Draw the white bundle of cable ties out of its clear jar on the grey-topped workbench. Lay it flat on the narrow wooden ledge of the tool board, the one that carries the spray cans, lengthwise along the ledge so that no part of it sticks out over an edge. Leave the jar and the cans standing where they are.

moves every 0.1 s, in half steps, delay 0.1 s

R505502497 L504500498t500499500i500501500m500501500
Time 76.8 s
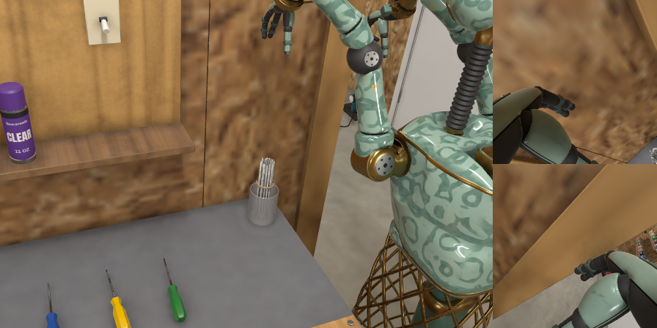C534 R588617554500600500462500593081t513490603i518589604m503590605e642607532 L525607523500600500538500407081t513510603i518411604m503411605e569602495

L504510498501500497500t500497501i500502501
L501526497504498494500t500486503i500509502m500506500
L499550498505496488500t500498501i500502501m500503500
L496574497509494482500
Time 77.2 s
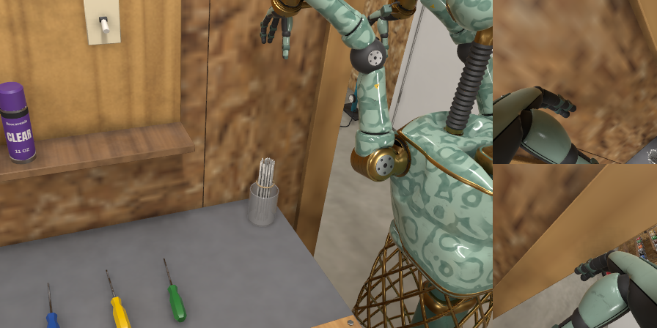C534 R588617554500600500462500593081t513490603i518589604m503590605e642607532 L525613523505600502539500408074t513502605i518417606m503415605e573601497

L492590497512494479500
L492598497513494476500
L492602497513494476500e483510524
L492602497513494476500e471514527
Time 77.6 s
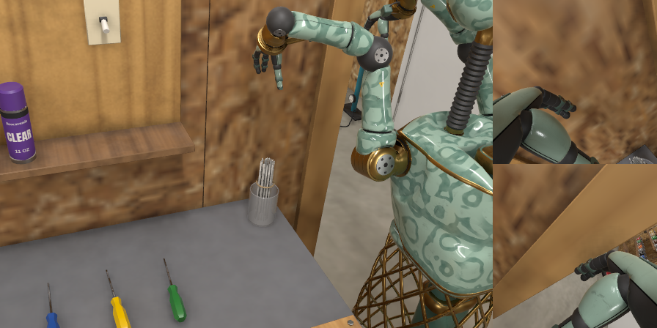C534 R588617554500600500462500593081t513490603i518589604m503590605e642607532 L523634523522597513543502410080t513507604i518414605m503414605e574602501

L492602497512492474500e458520527
L492602497512492474500e447522519
L492602497511492477500
L494602496511494477500
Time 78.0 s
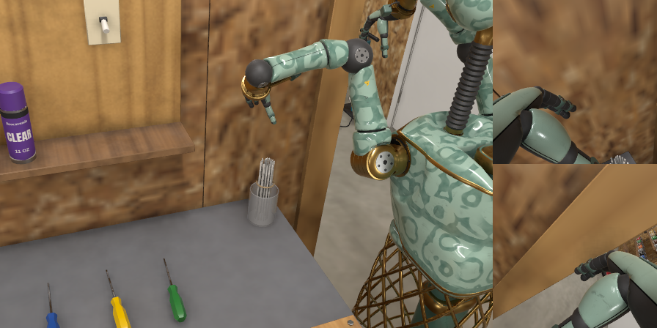C534 R588617554500600500462500593081t513490603i518589604m503590605e642607532 L521654524537590522548502412080t513507604i518414605m503414605e567605504

L494598496513494476500
L492594497511494477500
L495578498509494482500
L499554498505496488500
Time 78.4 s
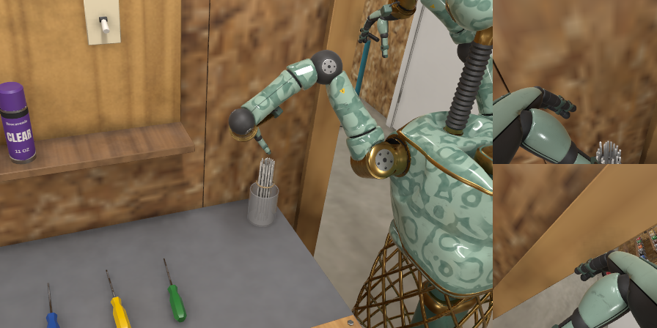C534 R588617554500600500462500593081t513490603i518589604m503590605e642607532 L519677523553579533552500415080t513507604i518414605m503414605e549614502

L502528499504498494500
L504508498
hold
hold
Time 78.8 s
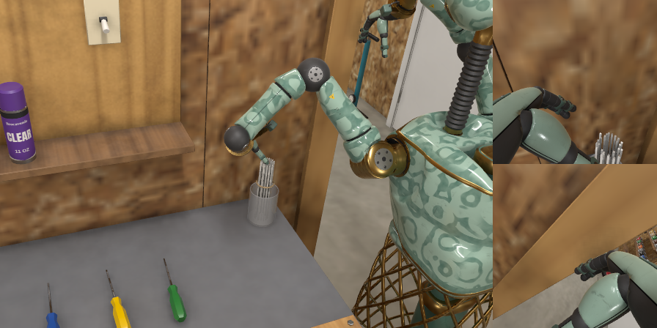C534 R588617554500600500462500593081t513490603i518589604m503590605e642607533 L519681523555576535553500415080t513507604i518414605m503414605e546616502

R504502498 L502500499
hold
L504504500t500496500i500503500m500505500
L511514504t500490500i500510500m500510500
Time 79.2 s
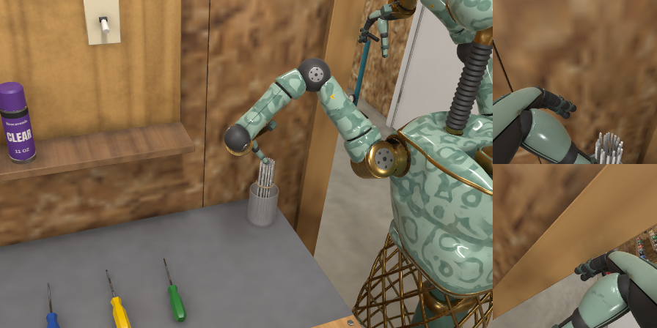C534 R588617554501600500462500593081t513490603i518589604m503590605e642607532 L519681524555576534553500415079t513507604i518415606m503415605e546616502

L518528509t500492502i500503501m500503500
L525546515t500499499i500501499m500503500
L528558517t500501499i500502499m500503500
L529562519i500501499
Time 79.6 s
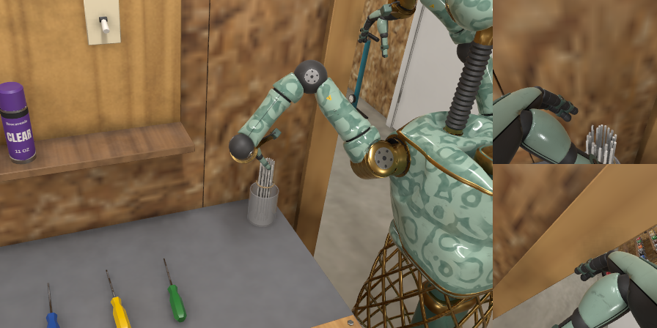C534 R588617554500600500462500593081t513490603i518589604m503590605e642607532 L523691527555576534553500415066t513500605i518421606m504422605e544619504

L528560517t500498499i500503500
L524548513498500501500
L520534508t500499500i500501500m500501500
L513516505t500487500i500509500m500505499
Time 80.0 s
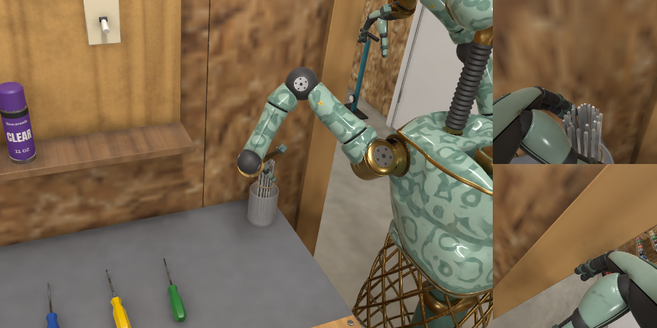C534 R588617554501600500462500593081t513490603i518589604m503590605e642607532 L528702530555577534553500415062t513498604i518424606m504424605e541624506

Lt500499500i500499500m500501500
Lt500490500i500505500m500503500
Lt500498500m500505501
Li500503499m500505500
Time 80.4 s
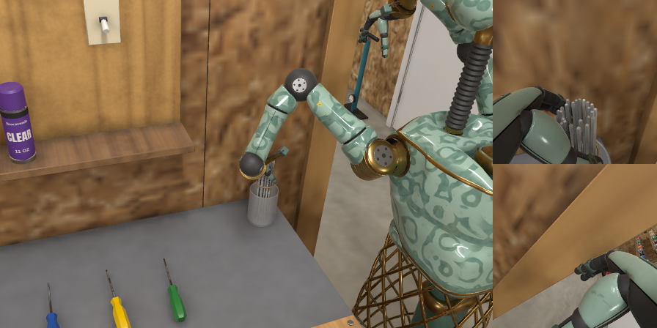C534 R588617554500600500462500593081t513490603i518589604m503590605e642607532 L528702530554577534553500415049t513490605i518429606m504428605e541625506

Lt500497500i500504500m500505500
Li500505500m500505500
Li500505500m500505500
Lt500502500i500505500m500499500
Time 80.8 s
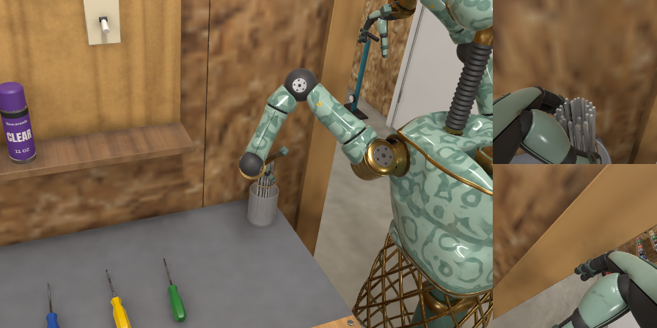C534 R588617554500600500462500593081t513490603i518589604m503590605e642607532 L528702530554577534553500415044t513489605i518433605m504433606e541625506

Li500505500m500499500
Lt500500499i500499500m500501500
Lt501485498i500506499m500506499
Lt502473495i500513497m500509498
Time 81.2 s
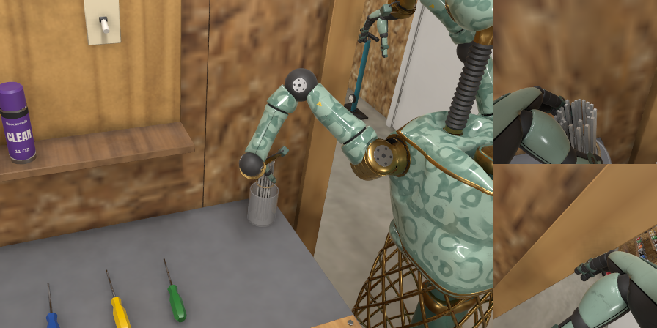C534 R588617554500600500462500593081t513490603i518589604m503590605e642607532 L528702530554577534553500415043t513490604i518435605m504433606e541625506

Lt502468492i499519495m500511497
Lt502470492i499519495
Lt502469491i499521494m500514496
hold
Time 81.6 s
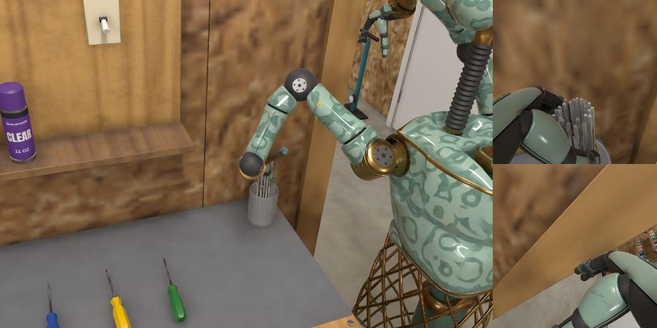C534 R588617554500600500462500593081t513490603i518589604m503590605e642607532 L528702530554577534553500415040t513487604i517436605m503434605e541625506

hold
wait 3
L505498497
hold
hold
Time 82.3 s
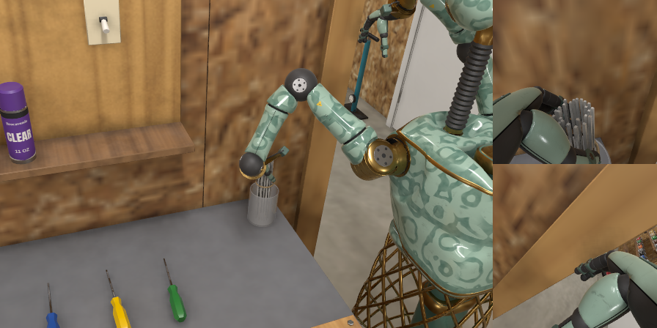C534 R588617554500600500462500593081t513490603i518589604m503590605e642607532 L528702530554577534553500415039t513487605i517436605m503434605e541624506

L504496498
L506482499499500503500
L510462502498498505500
L513434505496498506500e547450501
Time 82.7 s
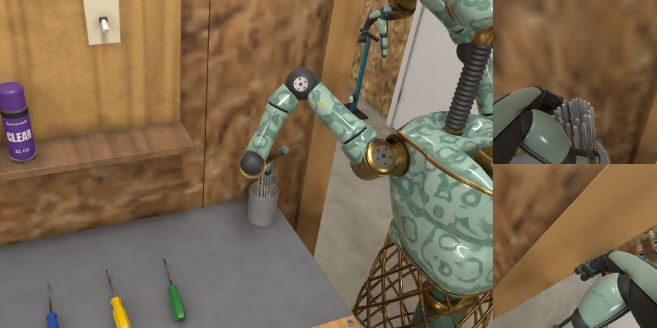C534 R588617554501600500462500593081t513490603i518589604m503590605e642607532 L529699530553578534553500415039t513487605i517436605m503434605e544621507

L518410505497498508500
L521396506496498511500
L518392505495498513500
L511392495494498516500
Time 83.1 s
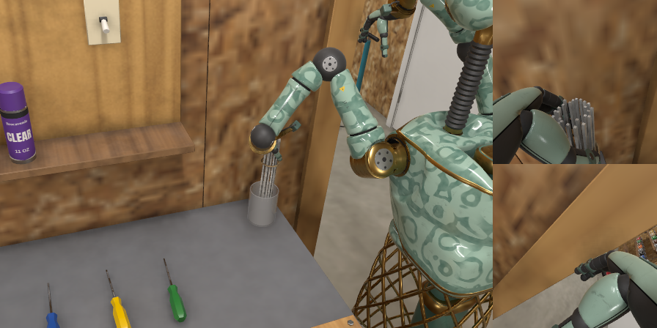C534 R588617554501600500462500593081t513490603i518589604m503590605e642607533 L531683532548582532555501416039t513487605i517437605m503434605e557610507

L500396482494498519500e575484508
L481410460490498525500e546494509
L464428440485500529500e515498504
L453442427484500532500e491498495
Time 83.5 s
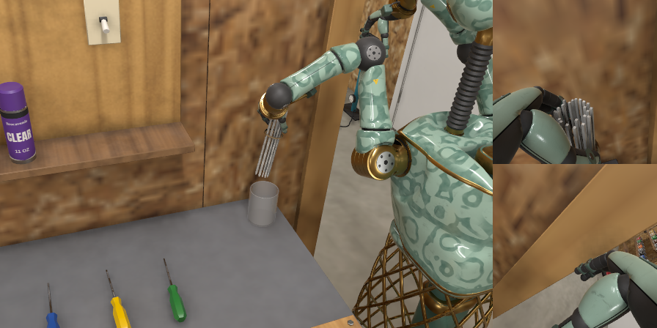C534 R588617554500600500462500593081t513490603i518589604m503590605e641607532 L529659526531591527556505417039t513487605i517437605m503434605e575604507

L448452421485502534500e479502493
L449456418486502536500e474500484
L450458420484500537500e470500484
L447460423484500535500e465500484
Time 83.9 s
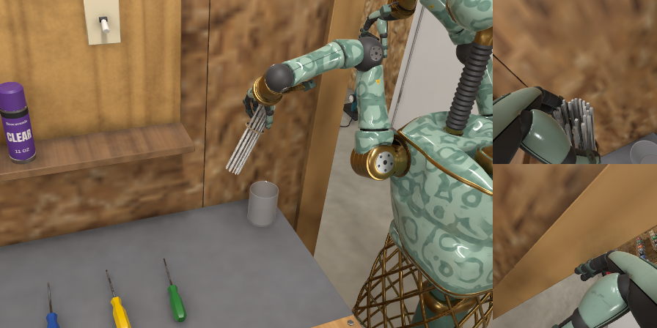C534 R588617554501600500462500593081t513490603i518589604m503590605e642608532 L517648508507598517554510416039t513487605i517437605m503434605e571604504

L446466431484502535500e464500477
L442472439484502537500e462506481
L436478447484500537500e459510489
L432488457484500535500t501469491m501513497
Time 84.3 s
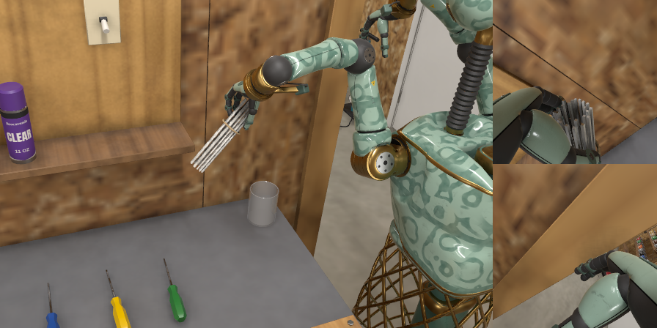C534 R588617554500600500462500593081t513490603i518589604m503590605e642607532 L503641494481598505550514414039t513487605i517437605m503434605e563605500

L430494470484500535500
L427502482484500537500
L423508493484500537500
L419518506484500537500
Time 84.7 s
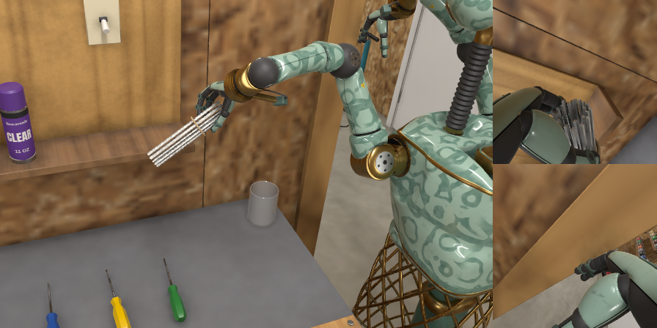C534 R588617554500600500462500593081t513490603i518589604m503590605e642607533 L486640488457590494546516413039t512487605i517437605m503434605e557607498

L415526517484500537500
L411534528484500537500
L411540537485500534500
L417544540488500530500
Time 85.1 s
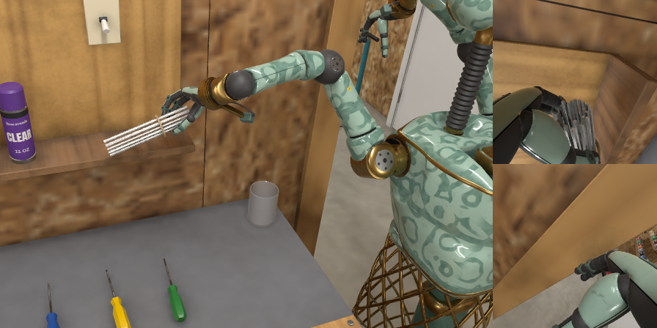C534 R588617554500600500462500593081t513490603i518589604m503590605e642607533 L465646492435575484541517410039t512487605i518437605m503434605e548613501

L425540539490500529500e457542503
L444530527492500524500
L464520518494500516500
L485510510
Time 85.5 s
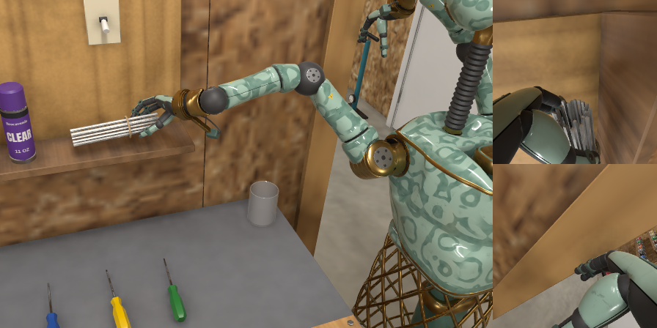C534 R587617554501600500462500593081t513490603i518589604m503590605e642607532 L449653499423560479538517409039t512487605i518437605m503434605e542620502

hold
hold
hold
hold
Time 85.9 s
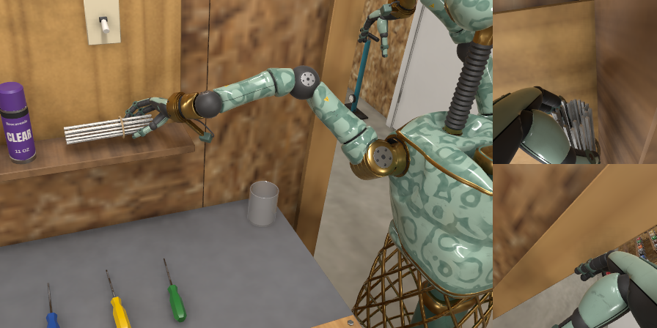C534 R588617554500600500462500593081t513490603i518589604m503590605e642607532 L448653500422559479538518409039t512487605i518437605m503434605e541621502

hold
L501512502499502503500
L499524507
L497528508
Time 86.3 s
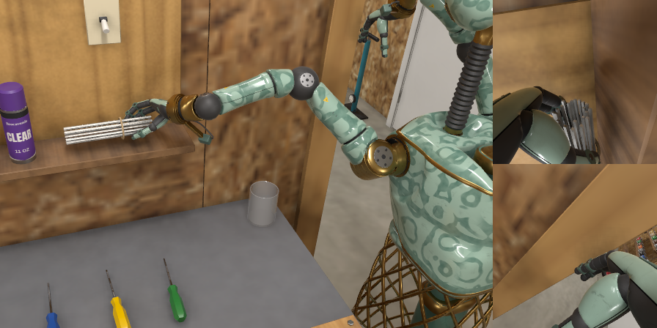C534 R588617554500600500462500593081t513490603i518589604m503590605e642607532 L447656501421558479537518409039t512487605i518437605m503434605e540622502

L497526508
L500516504
hold
hold
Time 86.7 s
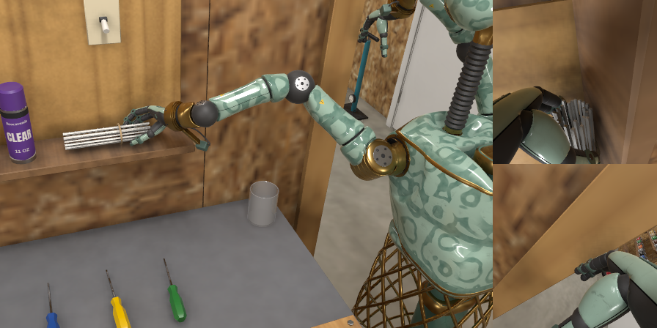C534 R588617554500600500462500593081t513490603i518589604m503590605e642607532 L446660502421558479537518409039t512487605i518437605m503434605e539624503

hold
Lt501476495i500515497m501510498
Lt500492499i500505499m500504499
Lt500501500i500499500m500499500
Lt500502500i500498500m500498500
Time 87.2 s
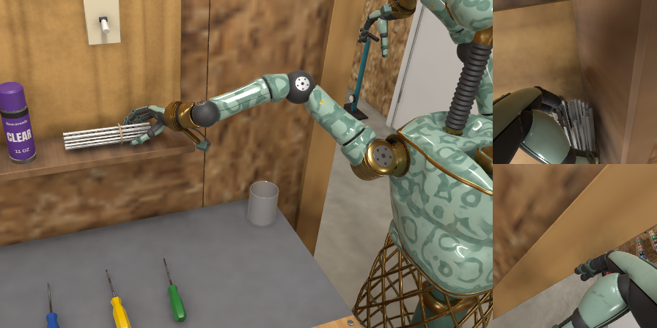C534 R588617554500600500462500593081t513490603i518589604m503590605e642607532 L446660502421558479537518409040t512488605i518436605m503434606e539624503

Lt500502500i500497500m500497500
Lt500503500i500496500m500496500
Lt501511499i500489500m500489500
Lt501508500m500492500
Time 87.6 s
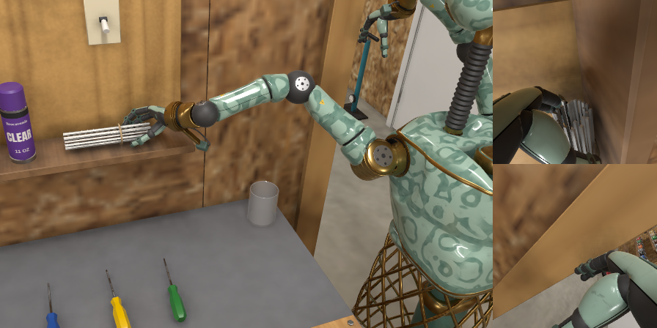C534 R588617554501600500462500593081t513490603i518589604m503590605e642607532 L446660502421558479537518409052t512494605i518430605m503428606e539624503

Lm500496500
Lt500501500i500498500
Lt500499500
hold
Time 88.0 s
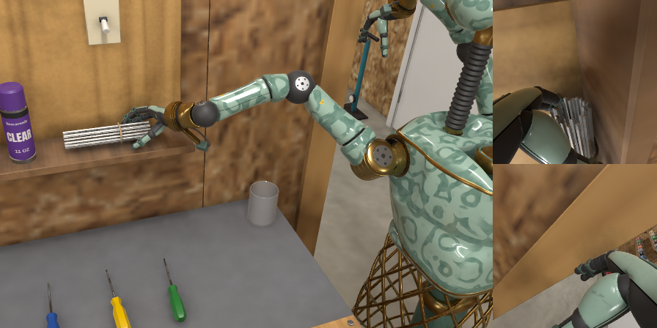C534 R588617554500600500462500593081t513490603i518589604m503590605e642607532 L446660502421558479537518409063t513499604i518423605m503423606e539624503

hold
hold
L505498497
L509486496
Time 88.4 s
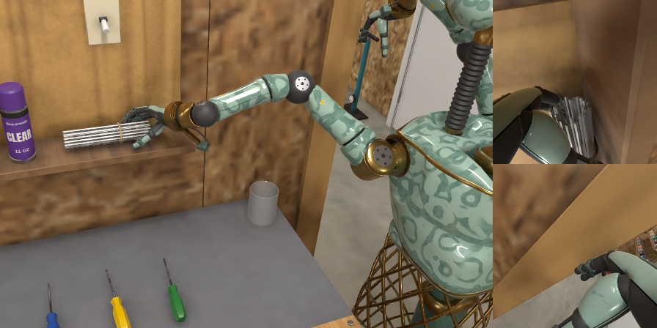C534 R588617554500600500462500593081t513490603i518589604m503590605e642607532 L446660502421558479537518409062t513498604i518423605m503423606e539624503

L513470496
L522450491
L533436486t500504500i500496500m500496500
L552438479t500512499i500488500m500487500
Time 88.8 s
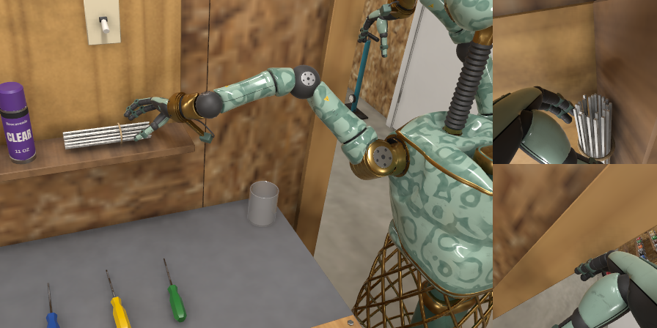C534 R588617554501600500462500593081t513490603i518589604m503590605e642607532 L450650500421558479537518409064t513499604i518423605m503423606e543619502

L569448473i500489499
L575458470
L570466470t500503499
L555476476i500499500
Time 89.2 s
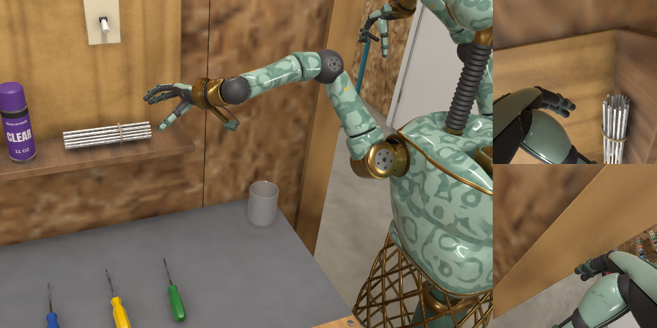C534 R588617554500600500462500593081t513490603i518589604m503590605e642607532 L465640494421558480537518409081t513510603i518412604m503411606e555610503

L537484484
L518494491
L507498496
L504500498
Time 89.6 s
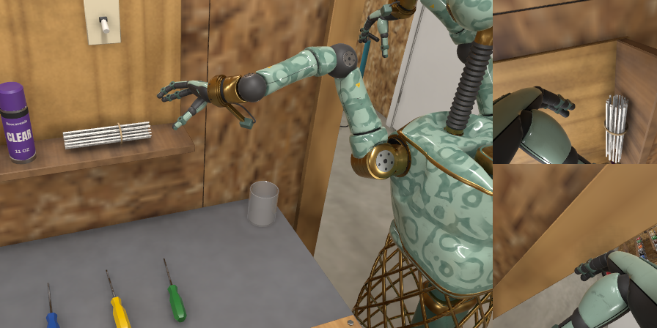C534 R588617554501600500462500593081t513490603i518589604m503590605e642608532 L469638492421558479537518409081t512511603i518411604m503411606e559608503

hold
hold
hold
hold
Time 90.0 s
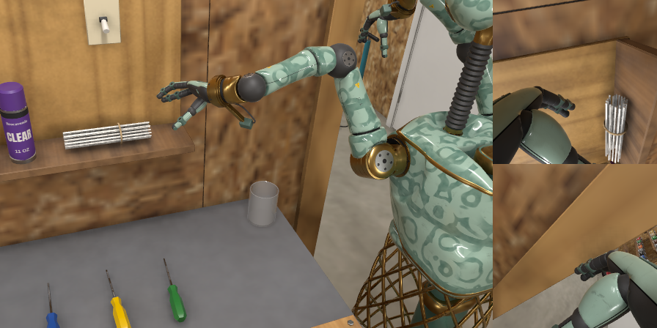C534 R588617554500600500462500593081t513490603i518589604m503590605e642607532 L469638492421558479537518409081t512511603i518411604m503411606e559608503

hold
hold
hold
hold
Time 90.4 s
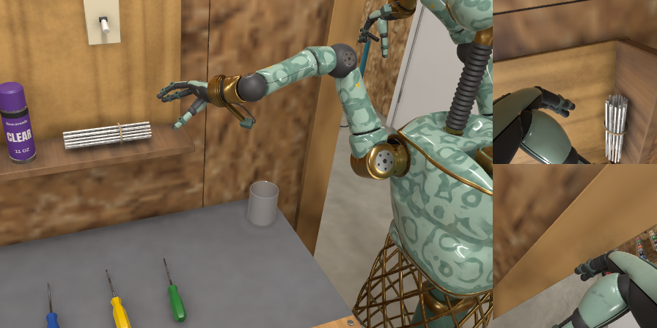C534 R588617554500600500462500593081t513490603i518589604m503590605e642607532 L469638492421558479537518409081t512511603i518411604m503411606e559608503

hold
hold
hold
hold
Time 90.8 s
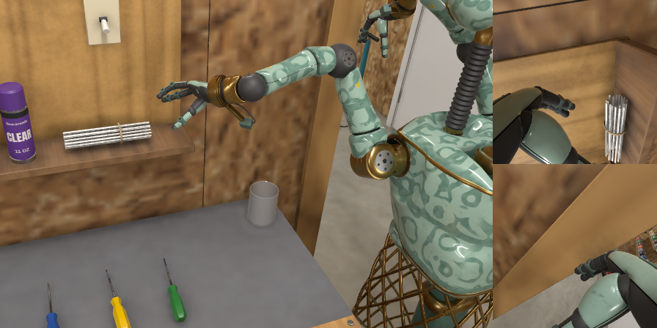C534 R588617554500600500462500593081t513490603i518589604m503590605e642607532 L469638492421558479537518409081t512511603i518411604m503411606e559608503

done
